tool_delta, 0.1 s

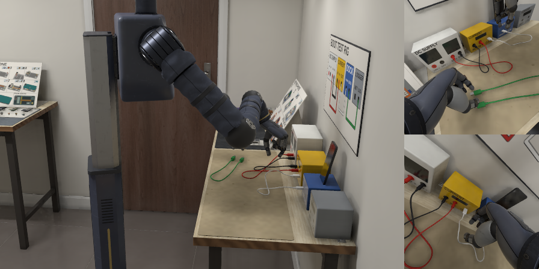R 276 559 1525, -6 100 1, 98 6 -20, 13, tips 15 27 125, 15 67 126, 6 44 74, -10 40 66, -22 39 60. L 164 623 1775, -13 93 -35, -95 -2 30, 12, tips 15 -28 124, 15 -65 126, 6 -44 75, -10 -40 66, -22 -39 60. Base. Camera 685, 0 30 95, 100 -1 0

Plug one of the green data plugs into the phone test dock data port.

R500500500500500500499t500500500i500500500m500500500r500500500l500500500 L497493507497497512499t500500500i500500500m500500500r500500500l500500500 B500500500
